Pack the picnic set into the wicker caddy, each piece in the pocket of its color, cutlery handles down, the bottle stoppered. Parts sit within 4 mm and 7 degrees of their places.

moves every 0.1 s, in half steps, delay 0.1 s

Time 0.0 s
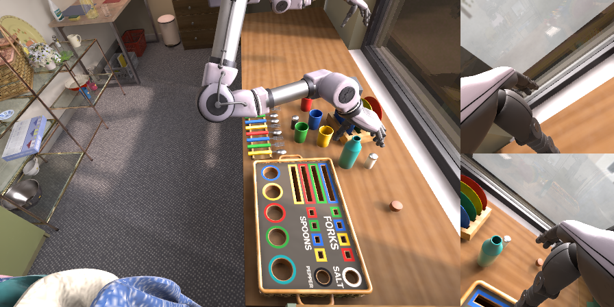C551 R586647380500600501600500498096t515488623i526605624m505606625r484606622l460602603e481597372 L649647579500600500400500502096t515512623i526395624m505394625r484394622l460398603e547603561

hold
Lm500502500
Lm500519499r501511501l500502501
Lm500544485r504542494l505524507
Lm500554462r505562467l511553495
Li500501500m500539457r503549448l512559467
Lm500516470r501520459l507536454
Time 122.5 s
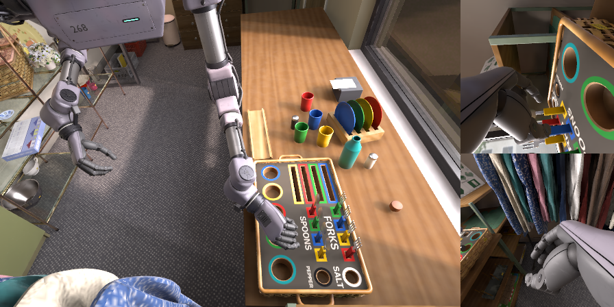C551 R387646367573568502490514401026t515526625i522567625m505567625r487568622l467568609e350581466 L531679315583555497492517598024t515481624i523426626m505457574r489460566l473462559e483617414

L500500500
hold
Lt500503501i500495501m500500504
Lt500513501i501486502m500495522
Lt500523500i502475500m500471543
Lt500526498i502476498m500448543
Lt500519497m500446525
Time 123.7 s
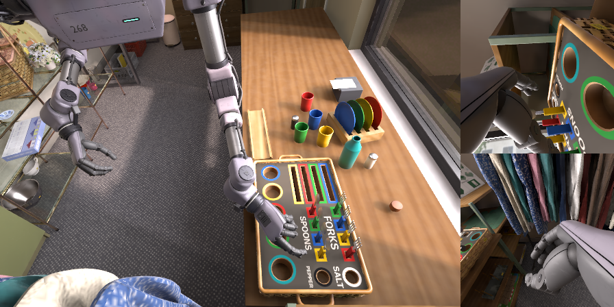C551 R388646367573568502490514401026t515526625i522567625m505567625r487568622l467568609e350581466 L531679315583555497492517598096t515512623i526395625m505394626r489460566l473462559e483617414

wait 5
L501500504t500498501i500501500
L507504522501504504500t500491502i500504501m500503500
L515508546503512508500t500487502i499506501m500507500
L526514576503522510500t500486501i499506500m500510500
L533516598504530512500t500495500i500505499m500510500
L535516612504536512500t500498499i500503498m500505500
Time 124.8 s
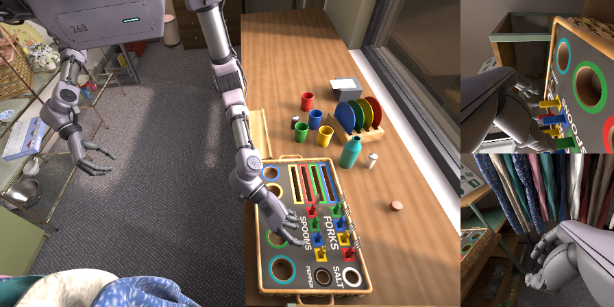C551 R387646367573568502490514401026t515526625i522567625m505567625r487568622l467568609e350581466 L534681324580559491499515599081t515499625i525405627m505401626r489460566l473462559e490615425

L539512614505536514500t500499500i500500499m500505500
L539512614509536515500t500498500i500501500m500504500
L540508611511534517500t500497500i500501500m500501500
L538506612513532517500t500489500i500505500m500503500r500500499l500500499
L533504608517530519500t499500500i500500499m500501500r500500501l500500501
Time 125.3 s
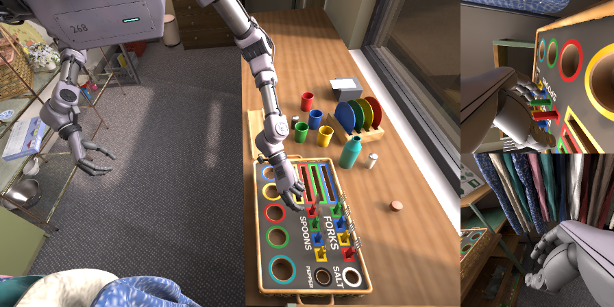C551 R387646367573568502490514401026t515526625i522567625m505567625r487568622l467568609e350581466 L543685352567569472528511595071t515496625i525409626m505409626r489460566l473462559e515599450

L528502599519528521500t500498500i500501500m500503500l500500501
L527498595520528520500t500505500m500500499r500500501
L525496585519524518500m500499500
L522494574517520515500m500499500
L517496568517520515500
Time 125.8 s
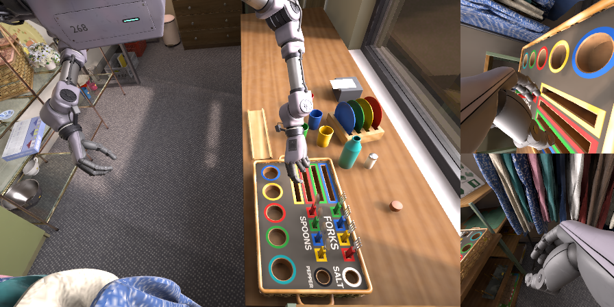C551 R388646367573568502490514401026t515526625i522567625m505567625r487568622l467568609e350581466 L550685379545585471552502585069t515495625i524411626m505410625r489460566l473462560e537574457

L520496578521524517500
L525494585523526517500
L529492586522528516500
L528494589521530514500
L530494595521530514500
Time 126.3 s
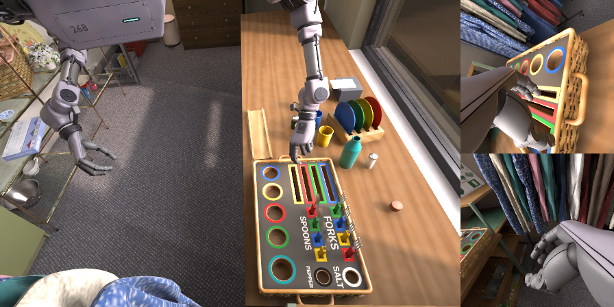C551 R388646367573568502490514401026t515526625i522567625m505567625r487568622l467568609e350581466 L555684400526594479570497571069t515495625i524411626m505410625r489460566l473462560e546563454

L530494601524530515500
L529494604524530515500
L526494606522530516500
L520494605518526517500
L513496599515522516500
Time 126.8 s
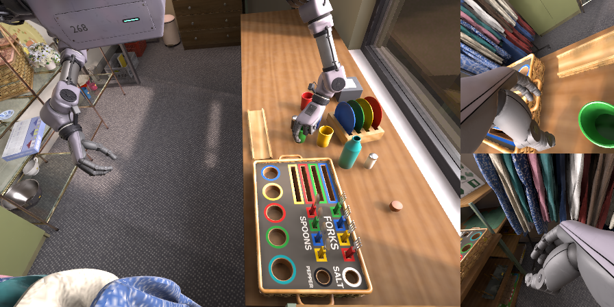C551 R388646367573568502490514401026t515526625i522567625m505567625r487568622l467568609e350581466 L561682427509599492587496549069t515495625i524411626m505410625r489460566l473462560e547562453

L506500576514516512500
L501506550510510507500
L500506523505506504500
L499504508
hold
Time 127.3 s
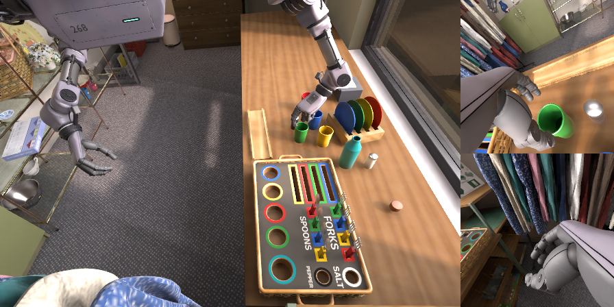C551 R387646367573568502490514401026t515526625i522567625m505567625r487568622l467568609e350581466 L562683442500600500592500539069t515495625i524411626m505410625r489460566l473462560e544566454

hold
L500518500
L501534502
L500544500
L501544502
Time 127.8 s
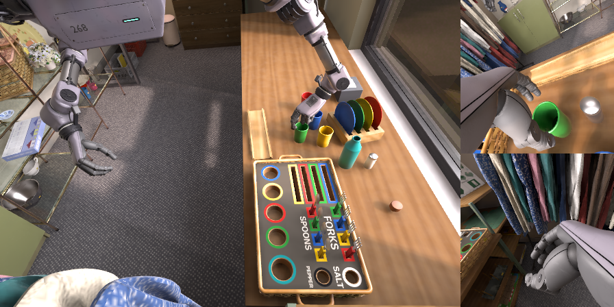C551 R387646367573569502490514401026t515526625i522567625m505567625r487568622l467568609e350581466 L562688442500600500592500539069t515495625i524411626m505410625r489460566l473462560e540574452

L501542502
L500536500
L500522500
L500508500
hold
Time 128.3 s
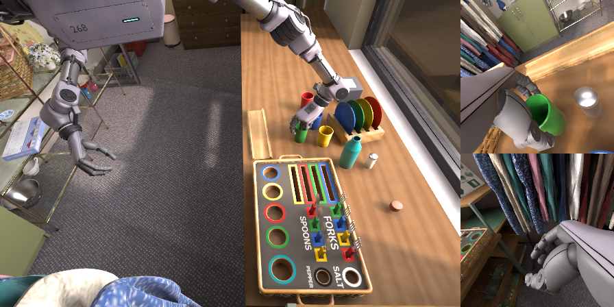C551 R387646367573568502490514401026t515526625i522567625m505567625r487568622l467568609e350581466 L562696442500600500592500539069t515495625i524411626m505410625r489460566l473462560e536585444

hold
Lm500502500
Lt500497500i500503500m500505500
Lm500505500
Lt500497500i500503500m500505500
Lt500497500i500503500m500505500
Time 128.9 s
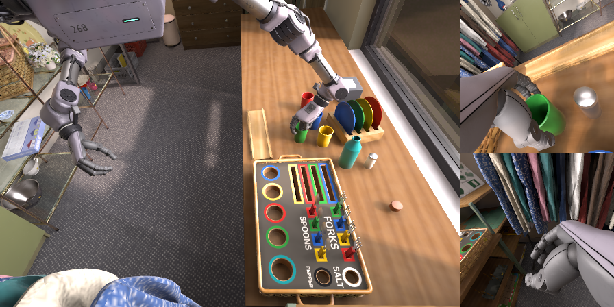C551 R388646367573568502490514401026t515526625i522567625m505567625r487568622l467568609e350581466 L562695442501600500592499539063t515493625i524413626m505415625r489460566l473462560e536584444

Lt500497500i500504500m500505500
Lt500497500m500505500
Lt500497500i500504500m500505500
Lt500501500i500504500m500500499
Li500504500m500499500
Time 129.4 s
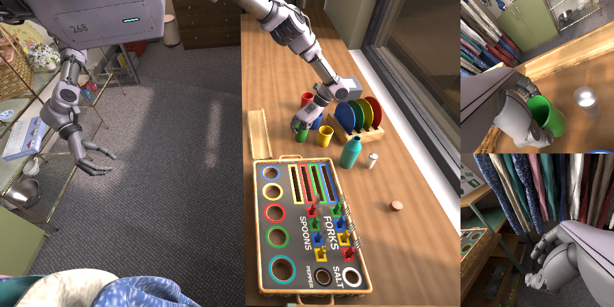C551 R387646367573568502490514401026t515526625i522567625m505567625r487568622l467568609e350581466 L562695442501600500592499539055t515490625i524419626m505421626r489460566l473462560e536584444

Li500505500
Li499505499
Lt500498500i500502500m500501500
Lt500491499i500503499m500504499r500500498l500500498
Lt501485499i500505500m500507499r500500497
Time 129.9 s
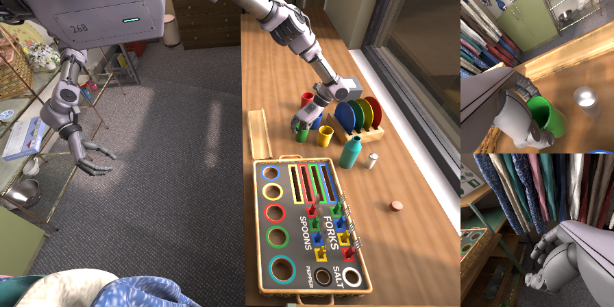C551 R387646367573568502490514401026t515526625i522567625m505567625r487568622l467568609e350581466 L562695442501600500592499539055t515492625i523423626m505420625r489460566l473462560e536584444

Lt501485499i499507499m500506499r500500497l500500497
L500498500t501485499i499510499m500508499r500500497
L502492499m500508498r500500497l500500498
L501484502r500500497l500500498
L501472502t501484498r500500497l500500498
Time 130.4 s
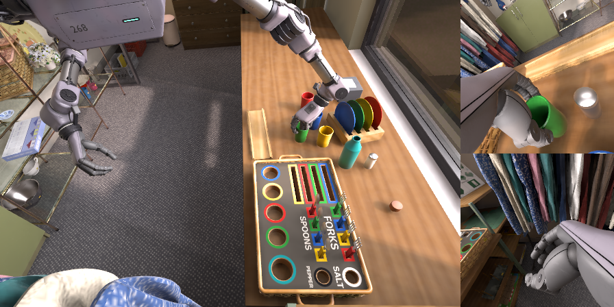C551 R387646367573568502490514401026t515526625i522567625m505567625r487568622l467568609e350581466 L562695442501600500592499539051t515490625i523423626m505422625r489460561l473462556e537582447

L500460497
L499444473505496504500r500499497l500499498
L497432447513490507500
L491434419520486510500
L486446403523482510500t502484499r500499499l500499498
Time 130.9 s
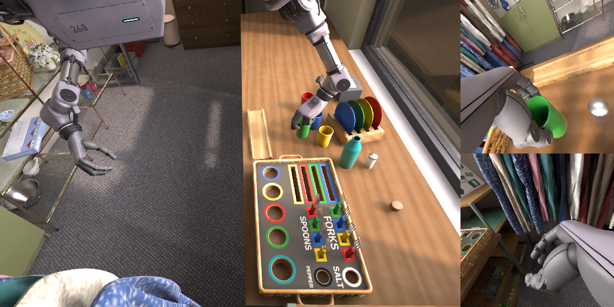C551 R388646367573568502490514401026t515526625i522567625m505567625r487568622l467568609e350581466 L562681435498600507590499543051t515490624i523423626m505423625r488459557l473461553e547564451

L481456393523480510500
L480462392520478507500
L478468389518478501500
L473474390516476501500
L468478389512474499500
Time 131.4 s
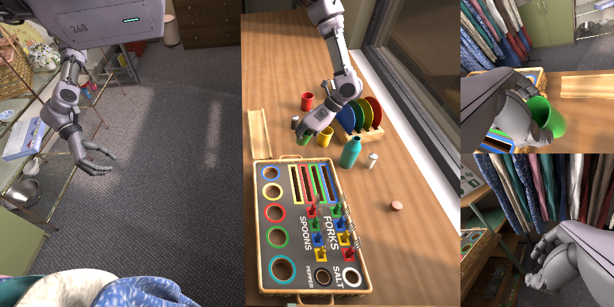C551 R388646367573568502490514401026t515526625i522567625m505567625r487568622l467568609e350581466 L556671408490596525581494558051t515490625i523424626m505423625r488458556l472461551e552559443

L464484391506474495500
L463490392501474494500
L461496394496472495500
L460502395491472495500
L457506394490472493500
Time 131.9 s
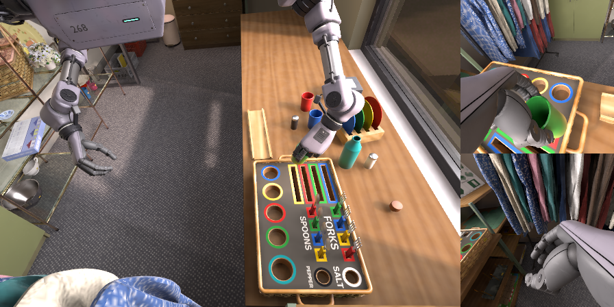C551 R388646367573568502490514401026t515526625i522567625m505567625r487568622l467568609e351581466 L547668380487596525565489575051t515490625i523424626m505423625r488458556l472461551e549568442

L456510400487472493500
L458512399485470491500
L459514400485466491500
L456514397485464491500
L457512404487464490500
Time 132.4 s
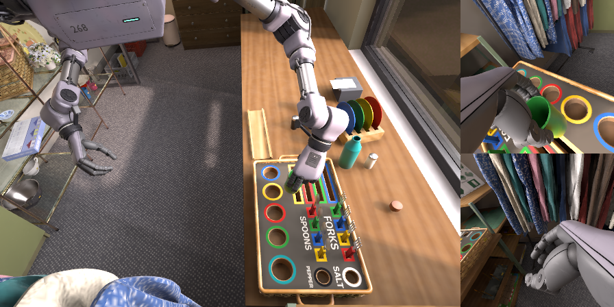C551 R387646367573569502490514401026t515526625i522567625m505567625r487568622l467568609e351581466 L536671353489599511542495591051t515490625i523424626m505423625r488458556l472461551e532591440

L458510406490462490500
L460508415493462490500
L460508422495462491500
L458506429498464491500
L460506438501466492500
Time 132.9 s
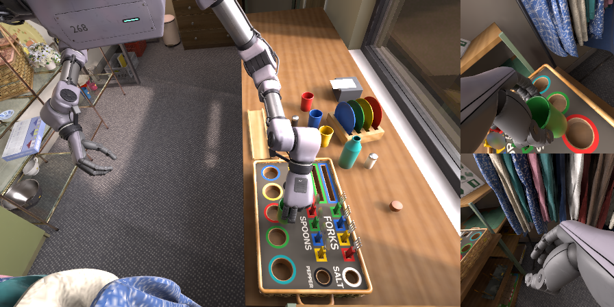C551 R388646367573569502490514401026t515526625i522567625m505567625r487568622l467568609e351581466 L527672331494600501512499599051t515490625i523424626m505423625r488458556l472461551e512608431

L469510453502472493500
L478516471502482496500
L489512489
hold
hold
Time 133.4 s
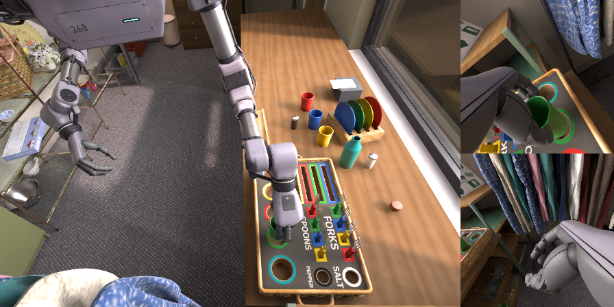C551 R387646367573569502490514401026t515526625i522567625m505567625r487568622l467568609e350581466 L520674320498600501492499600051t515490625i523424626m505423625r488458556l472461551e494615420

hold
hold
L500508500496500498500
L500516500493498498500
L498526501493498498500
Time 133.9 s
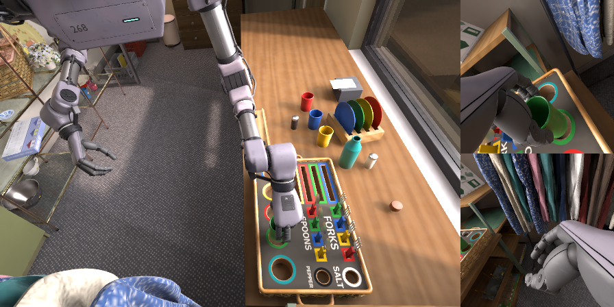C551 R388646367573568502490514401026t515526625i522567625m505567625r487568622l467568609e350581466 L520676320499600499491501600051t515490625i523423626m505423625r488458556l472461551e494615421

L500532500496500498500
L500538500
L500540500
L500534500
L500524500
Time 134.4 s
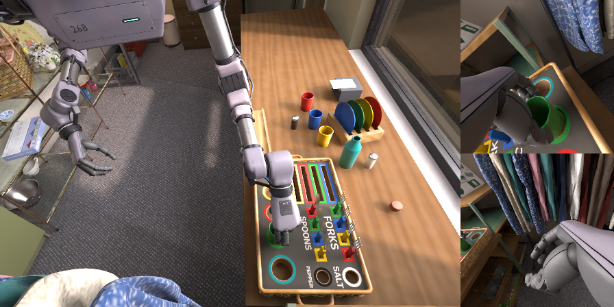C551 R387646367573568502490514401026t515526625i522567625m505567625r487568622l467568609e350581466 L520685320500600497491503600051t515490625i523424626m505423625r488458556l472461551e492615419

L502512499
L500504500t501488499i500506499m500505499r500499500
L500500500t500496500i500502500m500502500
Lt500501500i500499500m500499500r500501500
Lr500501500
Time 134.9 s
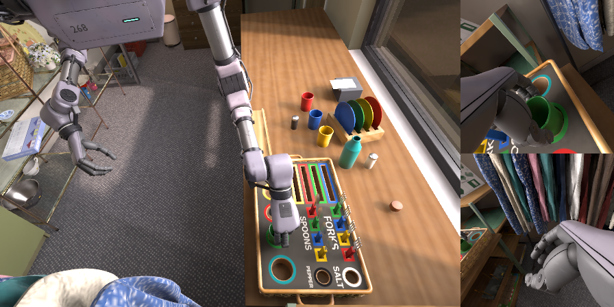C551 R387646367573568502490514401026t515526625i522567625m505567625r487568622l467568609e350581466 L520687320500600497491503600054t515491625i523423626m505422625r488458556l472461551e492615418

Li500499500m500499500
Lt500501500i500499500m500499500
Lt500503500i500497500m500497500
Lt500506500i501492500m500492500r500501503l500501502
Lt500504500i501491500r500501505l500501504
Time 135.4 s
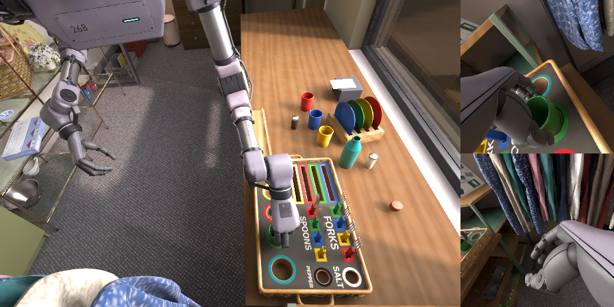C551 R388646367573568502490514401026t515526625i522567625m505567625r487568622l467568609e350581466 L520687320500600497491503600062t515495625i524418626m505417625r488459557l472461552e492615418

Lt500501500i501494500r500501505l500501505
Lt500498500r500501506l500501505
Ll500501504
Lr500500503
L500498500
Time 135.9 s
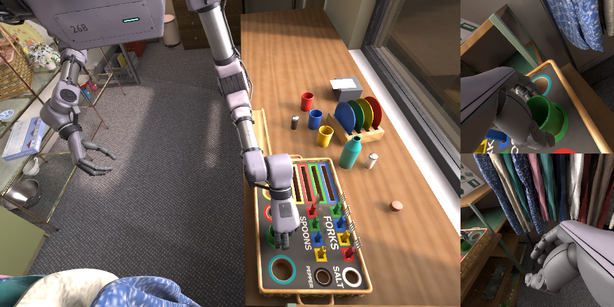C551 R388646367573568502490514401026t515526625i522567625m505567625r487568622l467568609e350581466 L520687320500600497491503600067t515495625i524412626m505413625r489460565l473463559e492615418

L500496500r500500501
L500482500
L500466500t500501500i500499500m500498500
L502450499
L500440500
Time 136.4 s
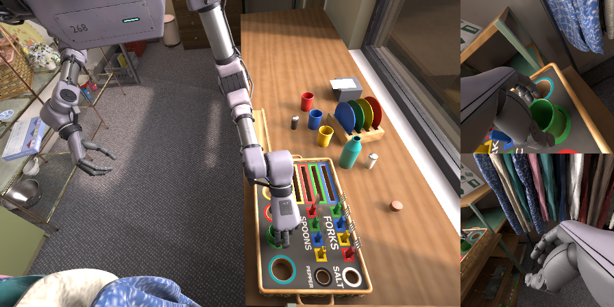C551 R387646367573568502490514401026t515526625i522567625m505567625r487568622l467568609e350581466 L520682320500600497491503600068t515495625i524412626m505412625r489460566l473463559e492615419

L500432500
L500428500
L500438500
L500454500
L500478500
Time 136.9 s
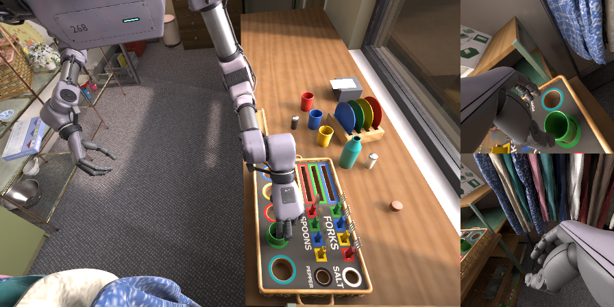C551 R388646367573568502490514401026t515526625i522567625m505567625r487568622l467568609e350581466 L520664320501600497491503600069t515495625i524411626m505411625r489460566l473463559e496614424

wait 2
L500500500
hold
B497501503
B490505511
B479510522
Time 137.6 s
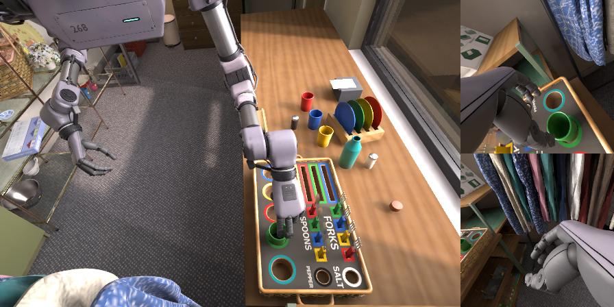C551 R388646367573569503491514401026t515526625i522567625m505567625r487568622l467568609e350581467 L521663322500600497490503599069t515495625i524411626m505411625r489460566l473463559e497614426

B468514533
B458518544
B450521553
B444523559
B439525564
